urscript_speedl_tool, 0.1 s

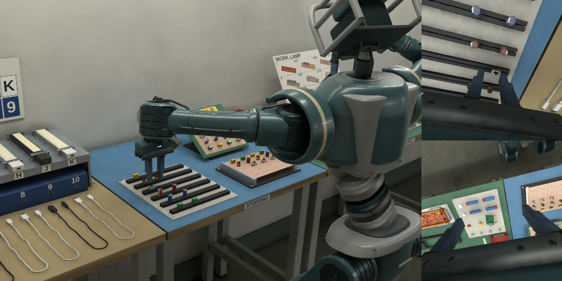R 467 423 1682, 0 100 0, -77 0 -64, 110. L -149 679 1413, 0 100 0, -77 0 -64, 29. Base. Camera 732, 1 37 93, 100 -3 0

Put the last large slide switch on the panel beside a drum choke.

speedl(in_tool([0.000, 0.000, 0.000, 0.00, 0.00, 0.00]), a=5) # right
rq_move(0) # right
speedl(in_tool([-0.005, 0.024, 0.035, 0.00, 0.00, 0.00]), a=5) # left
rq_move(189) # left
set_base([0.000, 0.000, 0.00])
